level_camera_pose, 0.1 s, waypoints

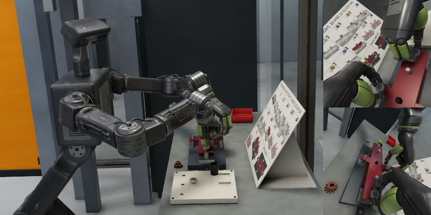R 119 614 1566, 0 100 0, 35 0 93, 16, tips 15 32 124, 24 64 125, 7 63 125, -9 40 63, -21 39 56. L 183 611 1686, 1 100 1, -76 0 65, 17, tips 15 -29 124, 23 -62 125, 6 -61 124, -10 -40 62, -21 -40 56. Base. Camera 703, -2 28 96, 100 7 0
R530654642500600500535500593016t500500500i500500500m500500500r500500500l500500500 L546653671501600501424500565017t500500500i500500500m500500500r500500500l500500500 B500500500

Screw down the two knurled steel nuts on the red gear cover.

R530653642500600500555500583002t502517495i498491497m500491496r500500498l500500499 L546653671501600500440500580003t501483495i499509497m499506497r500500499l501500499
